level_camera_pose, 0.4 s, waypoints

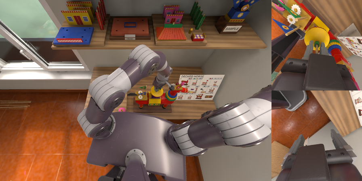R 462 752 137, 1 100 1, 51 -2 86, 94. L 168 701 374, 0 100 0, 86 0 51, 26. Base. Camera 1073, 0 89 46, 100 0 0
R616688284501600501551498586094 L542675344500600500586500551026 B500500500

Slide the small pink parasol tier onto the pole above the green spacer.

L541660343501600500586499551026
